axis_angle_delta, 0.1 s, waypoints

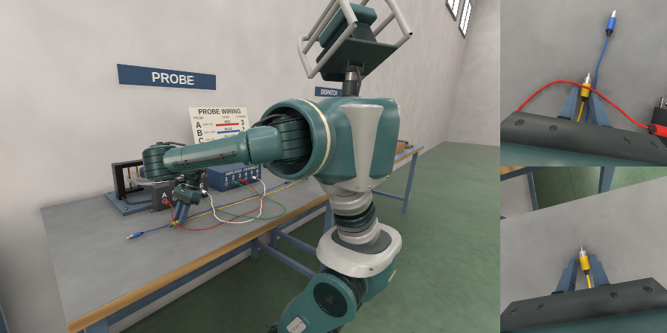R 479 -515 21, 0 -43 -90, -100 -1 1, 26. L 484 291 19, -2 41 -91, 100 7 1, 23. Base. Camera -268 647 436, 70 -67 -26, -69 -73 1

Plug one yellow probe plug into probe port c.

right position: 0.0 0.0 -0.6; rotation: 0.01 0.01 -1.00 1.0
left position: -0.1 1.4 0.0; rotation: -0.24 -0.56 -0.79 0.1
base: 0.0 0.0 0.0
